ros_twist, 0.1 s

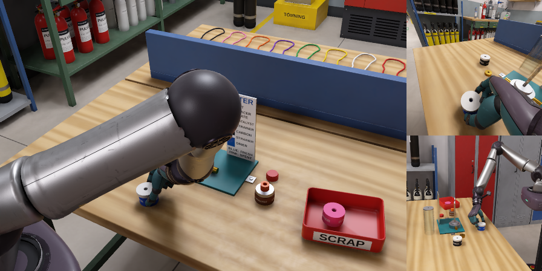R 441 129 24, -37 33 -87, 66 75 0, 28, tips 15 16 125, 15 75 126, 6 43 74, -10 41 66, -21 39 59. Base. Camera -23 -532 762, 58 57 -59, 68 -73 -5

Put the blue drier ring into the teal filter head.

twist: {linear: {x: 0.004, y: -0.009, z: 0.059}, angular: {x: 0.00, y: 0.00, z: 0.00}}
gripper: {position: 0.013}
thumb: {thumb_x: 0.002, thumb_y: 0.010, thumb_z: -0.002}
index: {index_x: 0.000, index_y: 0.000, index_z: 0.000}
middle: {middle_x: 0.000, middle_y: 0.000, middle_z: 0.000}
ring: {ring_x: 0.000, ring_y: 0.000, ring_z: 0.000}
little: {little_x: 0.000, little_y: 0.000, little_z: 0.000}
cmd_vel: {linear: {x: 0.000, y: 0.000}, angular: {z: 0.00}}
